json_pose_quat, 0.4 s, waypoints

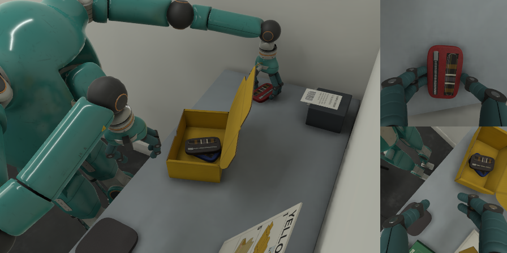R 336 -194 184, -3 27 -96, 90 43 9, 53, tips 0 -36 146, 12 35 147, -12 35 147. L 629 326 18, 0 0 -100, -81 58 0, 61, tips 0 40 146, 12 -38 147, -12 -38 147. Base. Camera 618 -698 759, -20 72 -67, 98 20 -8
{"right": {"position": [0.336, -0.194, 0.184], "rotation": [0.086, -0.523, -0.841, -0.107], "gripper": 0.053, "thumb": [0.000, -0.036, 0.146], "index": [0.012, 0.035, 0.147], "middle": [-0.012, 0.035, 0.147]}, "left": {"position": [0.629, 0.326, 0.018], "rotation": [0.000, 0.459, -0.889, 0.001], "gripper": 0.061, "thumb": [0.000, 0.040, 0.146], "index": [0.012, -0.038, 0.147], "middle": [-0.012, -0.038, 0.147]}, "base": [0.000, 0.000, 0.000]}

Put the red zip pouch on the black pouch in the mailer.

{"right": {"rotation": [0.087, -0.517, -0.845, -0.107]}, "left": {"position": [0.629, 0.326, 0.045], "gripper": 0.046, "thumb": [0.000, 0.028, 0.144], "index": [0.012, -0.028, 0.146], "middle": [-0.012, -0.028, 0.146]}, "base": [-0.001, 0.000, 0.000]}
